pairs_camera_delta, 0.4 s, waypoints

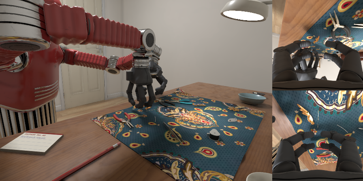R 13 60 559, -2 97 25, 46 23 -86, 15, tips 18 -15 131, 18 15 131, -18 15 130, -18 -15 131. L 64 13 643, -7 90 -43, 100 4 -8, 34, tips 18 25 131, 18 -25 131, -18 -25 131, -18 25 131. Camera 222, 2 -97 -25

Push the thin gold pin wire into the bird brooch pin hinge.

R: position x=+0 y=+0 z=+0 grip=-1 thumb thumb_x=+0 thumb_y=+0 thumb_z=+0 index index_x=+0 index_y=+0 index_z=+0 middle middle_x=+0 middle_y=+1 middle_z=+0 ring ring_x=+0 ring_y=+0 ring_z=+0 | L: position x=+0 y=+5 z=+2 rotation rx=+0.0 ry=+0.1 rz=+0.0 grip=-1 index index_x=+0 index_y=+0 index_z=+0 middle middle_x=+0 middle_y=-1 middle_z=+0 ring ring_x=+0 ring_y=+1 ring_z=+0
